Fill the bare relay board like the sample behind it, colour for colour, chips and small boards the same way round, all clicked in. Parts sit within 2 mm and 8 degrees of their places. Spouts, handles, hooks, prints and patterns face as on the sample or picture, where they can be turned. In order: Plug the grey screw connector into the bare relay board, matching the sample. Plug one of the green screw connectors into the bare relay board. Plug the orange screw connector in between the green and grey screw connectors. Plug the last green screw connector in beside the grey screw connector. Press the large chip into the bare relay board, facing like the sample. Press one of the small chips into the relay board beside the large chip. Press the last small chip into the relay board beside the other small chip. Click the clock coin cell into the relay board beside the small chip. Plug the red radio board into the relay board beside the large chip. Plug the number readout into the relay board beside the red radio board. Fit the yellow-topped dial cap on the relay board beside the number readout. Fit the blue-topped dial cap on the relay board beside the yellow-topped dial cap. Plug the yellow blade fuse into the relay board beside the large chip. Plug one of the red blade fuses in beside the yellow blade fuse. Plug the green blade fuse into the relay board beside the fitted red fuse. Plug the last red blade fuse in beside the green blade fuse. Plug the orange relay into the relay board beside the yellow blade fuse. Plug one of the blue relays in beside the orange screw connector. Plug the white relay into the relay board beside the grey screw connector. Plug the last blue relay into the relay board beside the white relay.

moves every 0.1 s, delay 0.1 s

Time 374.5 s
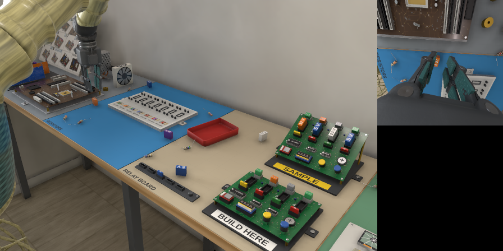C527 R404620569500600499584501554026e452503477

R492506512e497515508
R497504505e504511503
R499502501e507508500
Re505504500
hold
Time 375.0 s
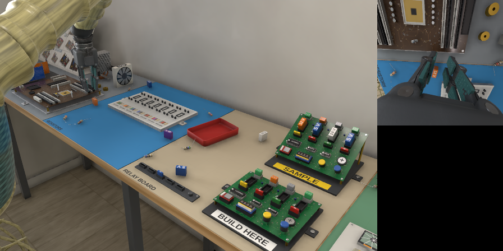C527 R402622572500600500584500554026e453509479

hold
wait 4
R501500500
hold
hold
R500500499
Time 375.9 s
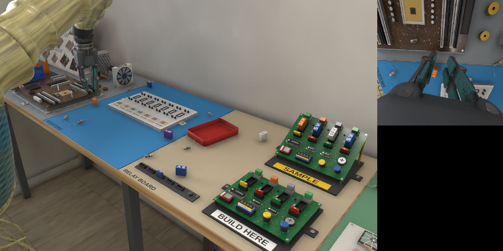C527 R402622572500600500584500554026e453509479

R500501498
R502501497
R505503493
R508506487
R510508483
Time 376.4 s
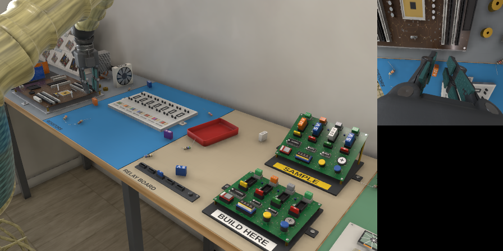C527 R405624568500600500584500554026e455507478

R511510482e513497492
R508512485e511501494
R506513490e507503497
R503512495e503504500
R501510498e501505502
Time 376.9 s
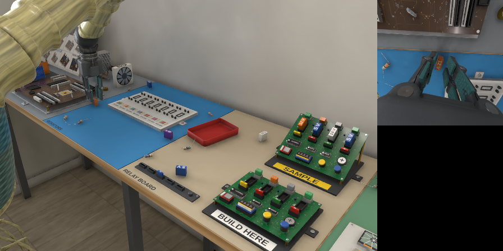C527 R408630562500600500584500554026e460508475

R499506499
R500503500
hold
R500500500500500500481
hold
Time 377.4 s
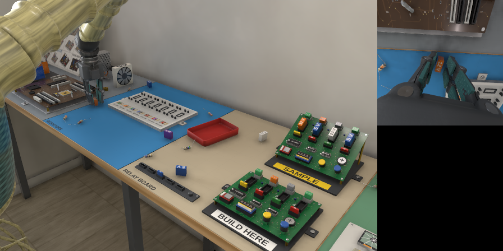C527 R409632562500600500584500554020e460509476

hold
hold
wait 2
R499498500
R499496500
R500490499
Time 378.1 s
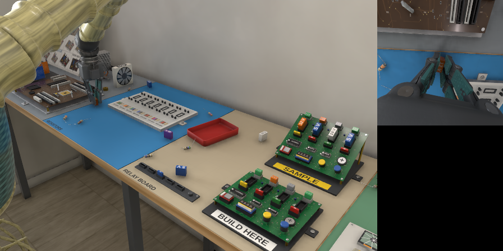C527 R408631562500600500584500554012e460508476

R502483498500499500500
R506477494500497500500
R511476488500495500500e514484484
R521478480500493500500e523485478
R528484472500490500500e530486473
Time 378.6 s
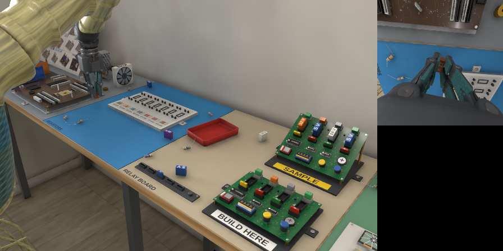C527 R413620557500600500580500560012e466500468

R533489465500487500500e535488469
R537492462499485500500e537490465
R539494460499485500500e537492463
R539495460499485500500e536494461
R539496460499484500500e535495460
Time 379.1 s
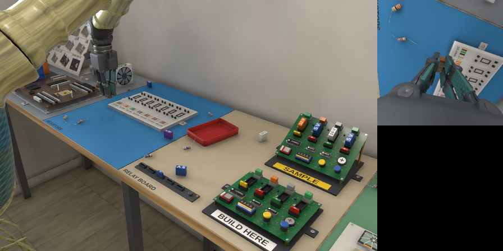C527 R433615536500600501561500579012e485494448

R539496460499484500500e534497458
R540496460499485499500e532497456
R540497459499485499500e530499455
R539497460500485500500e529500453
R539497460500485500500e527502452
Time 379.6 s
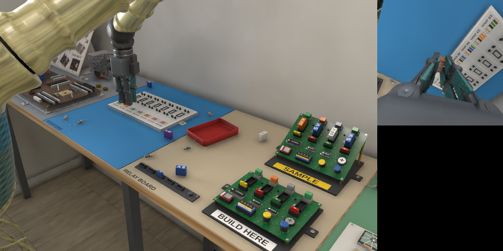C527 R454613514499600501536499593012e503493423

R540498460499485499500e526504451
R540499460499484499500e523506450
R539499460499484500500e521506448
R539500460499485500500e519507448
R539500460499485499500e516507448
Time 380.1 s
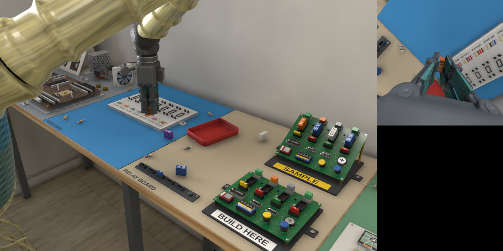C527 R476613491499600500507500600012e516497394

R539500460499485499500e514509446
R539500460500485500500e511511445
R540501460500485500500e509512445
R539501459499485499500e506513447
R539500460499485499500e503513447
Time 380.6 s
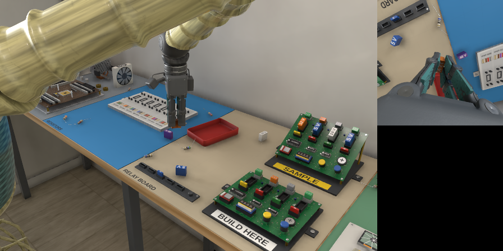C527 R497613468499600500477499597012e521503363

R539500460499485499500e501514448
R539500461499485499500e499514450
R539501460499485499500e497516451
R539501460500485500500e495518451
R539501460500484500500e493518453
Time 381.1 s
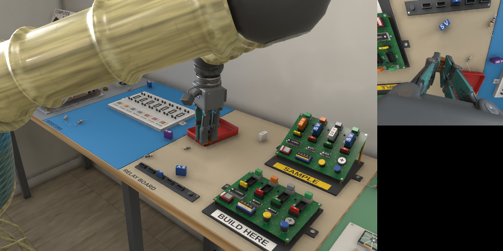C527 R519614446499600500450499587012e520512334

R539502461499485499500e492518458
R537504464499486499500e492518464
R532506468499487499500e493516470
R525510475499491499500
R517512483499494499500
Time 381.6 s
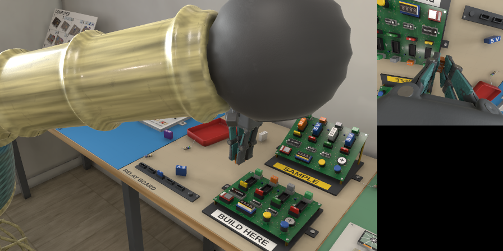C527 R535617428499600500431499572012e516522315

R509512492499496499500
R503510497
R500506500
R500502501
hold
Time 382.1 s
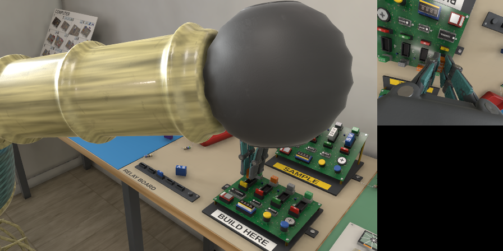C527 R539622425500600499428501569012e516524315

R499500500
hold
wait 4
R499499501
hold
hold
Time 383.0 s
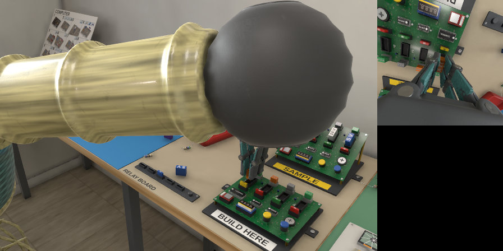C527 R539622425500600499428501569012e516524315

hold
R499501501
R499503501
R500504501
R500503501
R499503500
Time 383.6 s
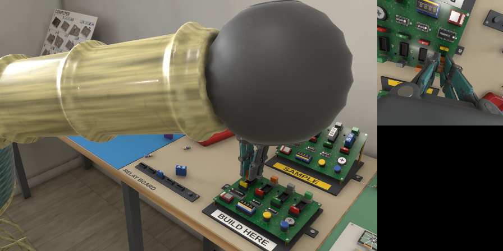C527 R539624425500600499428501569012e517524316

R499503500
R499502501
R499502502
R498502501
R498502499
